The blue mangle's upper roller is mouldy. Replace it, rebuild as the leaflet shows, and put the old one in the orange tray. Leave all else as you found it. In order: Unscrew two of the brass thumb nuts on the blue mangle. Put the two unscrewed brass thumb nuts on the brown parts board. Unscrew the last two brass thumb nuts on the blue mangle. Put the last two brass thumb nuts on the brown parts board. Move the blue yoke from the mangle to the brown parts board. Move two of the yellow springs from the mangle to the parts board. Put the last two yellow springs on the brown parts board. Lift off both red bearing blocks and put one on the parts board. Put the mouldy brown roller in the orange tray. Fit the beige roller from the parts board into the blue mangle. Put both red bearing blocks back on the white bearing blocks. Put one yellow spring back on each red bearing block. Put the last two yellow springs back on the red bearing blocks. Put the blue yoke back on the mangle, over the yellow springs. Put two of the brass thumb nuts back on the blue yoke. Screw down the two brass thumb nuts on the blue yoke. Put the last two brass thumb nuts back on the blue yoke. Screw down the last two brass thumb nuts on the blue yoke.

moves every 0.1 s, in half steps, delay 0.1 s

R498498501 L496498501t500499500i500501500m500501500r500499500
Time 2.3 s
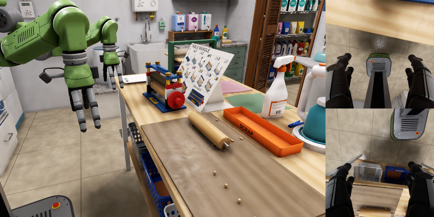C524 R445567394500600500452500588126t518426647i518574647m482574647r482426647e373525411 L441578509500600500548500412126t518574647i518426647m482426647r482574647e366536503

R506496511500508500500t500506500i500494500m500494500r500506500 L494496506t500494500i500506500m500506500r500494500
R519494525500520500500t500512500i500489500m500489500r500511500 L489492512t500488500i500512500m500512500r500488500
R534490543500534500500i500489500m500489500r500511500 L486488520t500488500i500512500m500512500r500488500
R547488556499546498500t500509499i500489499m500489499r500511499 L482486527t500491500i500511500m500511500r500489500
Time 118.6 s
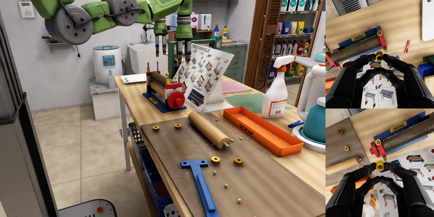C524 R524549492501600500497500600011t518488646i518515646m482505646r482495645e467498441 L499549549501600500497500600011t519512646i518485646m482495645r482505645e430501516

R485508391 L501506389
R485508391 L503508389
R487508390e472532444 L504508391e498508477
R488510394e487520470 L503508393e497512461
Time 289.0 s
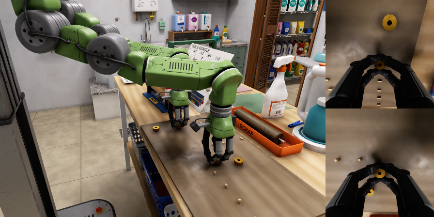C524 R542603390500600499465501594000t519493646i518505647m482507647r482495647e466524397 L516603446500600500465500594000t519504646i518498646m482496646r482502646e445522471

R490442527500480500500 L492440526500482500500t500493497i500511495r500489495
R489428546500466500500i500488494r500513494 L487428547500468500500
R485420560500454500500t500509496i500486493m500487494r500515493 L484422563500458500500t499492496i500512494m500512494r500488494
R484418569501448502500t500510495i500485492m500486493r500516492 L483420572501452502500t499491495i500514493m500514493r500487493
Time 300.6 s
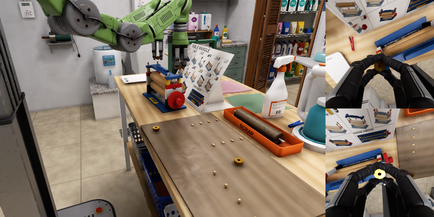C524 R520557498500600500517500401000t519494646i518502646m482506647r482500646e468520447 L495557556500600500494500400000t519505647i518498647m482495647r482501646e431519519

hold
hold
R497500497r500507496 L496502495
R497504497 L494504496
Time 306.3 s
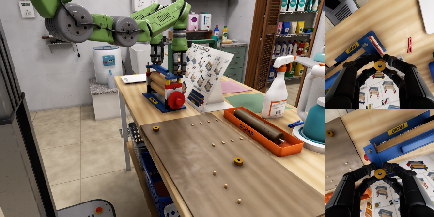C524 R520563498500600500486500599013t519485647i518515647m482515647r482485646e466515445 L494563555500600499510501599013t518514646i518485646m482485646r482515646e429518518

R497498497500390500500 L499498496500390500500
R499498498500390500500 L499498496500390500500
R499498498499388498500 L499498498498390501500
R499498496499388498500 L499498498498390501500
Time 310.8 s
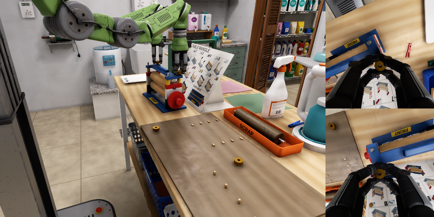C524 R520563498501600499494501600000t519495647i518505647m482506647r482495646e466516445 L494563555500600499513501599000t519503645i518496645m482498644r482506646e428514517

R499496496502612499500 L498498494500610500500
R499498496502612499500 L498498494501610497500
R499498496502612499500 L500498494501610497500
R499496496502612499500e503488501 L500496494499610498500
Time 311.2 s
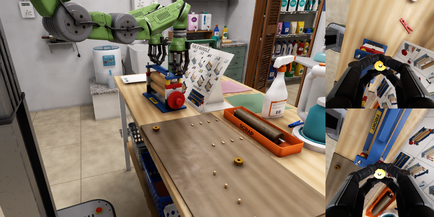C524 R520563498501600500570500572000t519495647i518505647m482506647r482495646e465512444 L494563555500600500581500558000t519502645i518496645m482498644r482506646e427511517

R499498496502612499500 L500498494500610500500i500512494
R499498496503612501500 L500498494500610500500
R497498497503614501500 L500498494499610498500
R497498497500612500500e503488501 L500498494499610498500r500484492e503500501
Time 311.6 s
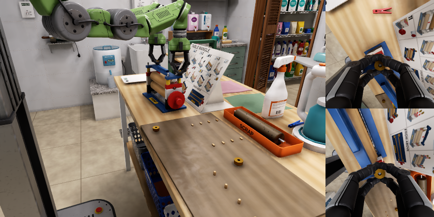C524 R520563498500600500600500496000t519495647i518505647m482506647r482495646e465509444 L494563555499600500598500480000t519501645i518494646m482497644r482507647e427506517

R499496496500612500500i500484492r500514493 L497498492501610497500t499494497r500485492
R499496496500612500500t499506497i500490495m500491495r500508496 L497498492499612498500t499499499i500508496m500505498r500491495e503504501
R499498496500592500500t499497499i500502498m500501498r500497499e503486503 L498498494500590500500t499508501i500499499m500495501r500501498e505502502
R497498497502512499500t499491499i500509499m500508499r500491500 L498498494500508500500t499513502i500493500m500490502r500507500
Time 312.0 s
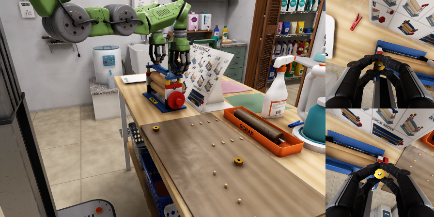C524 R520563498500600500565500424000t519494647i518505647m482507647r482495646e465506444 L494563555500600499553499415000t519502645i518493646m482496644r482507647e427506517

R499496496502430499500t500492500i500509500m500508500r500491501 L497498492500430500500t500513502i500491501m500490502r500507500
R499496496500394500500i500508501r500492501 L496498495501394502500t500510502i500492501m500491502
R497498497497388499500 L497500497501388502500t500503501i500494501m500496501
R497500499499388498500i500501500r500498500 L497500499500386500500
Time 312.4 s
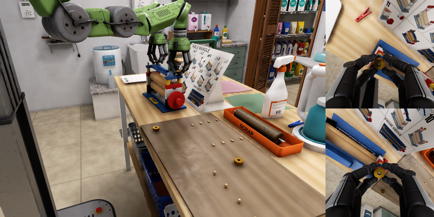C524 R520563498500600500593500462012t519486647i518514646m482514646r482486647e465507444 L494563555500600500587500450014t519516647i518485646m482486647r482514646e427509517

R497500497500388500500 L497498499500388500500t500499500i500499500
R499498496500388500500 L499496498500388500500i500502500e508506504
R499498496500388500500 L499498498501388502500
R499500496498390501500 L499498496501388502500
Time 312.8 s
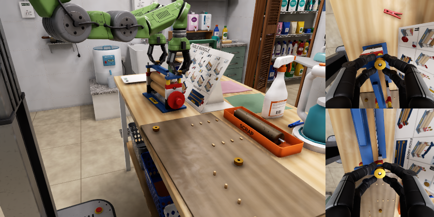C524 R520563498501600500590499544013t519486647i518514646m482515646r482485647e465511444 L494563555500600500595500532015t518515647i518484647m482485647r482514646e427512517

R499498496498390501500 L499496496500388500500
R499498498500388500500 L499498498500388500500
R497498499500388500500 L497500499498388501500
R497500497500388500500 L497498497498388501500
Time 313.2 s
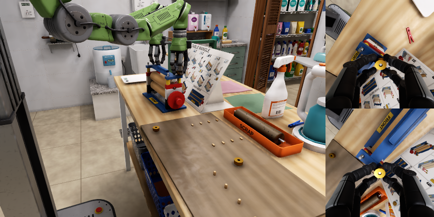C524 R520563498501600500528500596013t519486647i518514646m482515646r482485647e466513444 L494563555500600500540500592014t519515647i518485647m482485647r482514646e428516517

R497500497500388500500 L499498496501388502500
R499498496500388500500 L499498496501388502500
R499498496498388501500 L499498498500388500500
R499498498497390499500 L497498499500388500500
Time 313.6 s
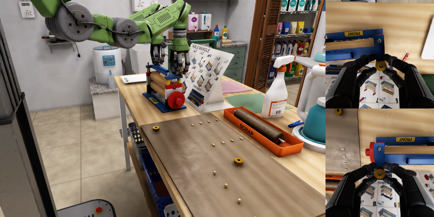C524 R520563498500600500448500585013t519486647i518514646m482515646r482485647e466516445 L494563555500600500459500591014t519515647i518485647m482485647r482515646e429520518

R497498499500388500500 L497498497499388503500
R497498497500388500500 L497498497499388503500
R499498496500388500500 L499498498500388500500
R497498497500390500500 L499498498500388500500e503502501
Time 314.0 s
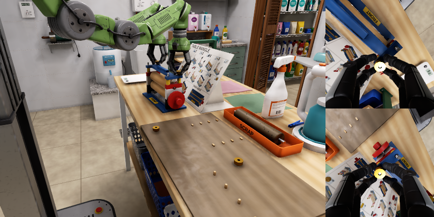C524 R520563498500600500402500518013t519486647i518514646m482515646r482485647e466518445 L494563555500600499405500530014t519515647i518485647m482485647r482515646e430523518

R499498496500390500500 L497498497500388500500
R499498496500388500500 L497498497501390502500e503498501
R497498497500388500500 L499498496501390502500e503496501
R497498497500388500500 L499498496500388500500
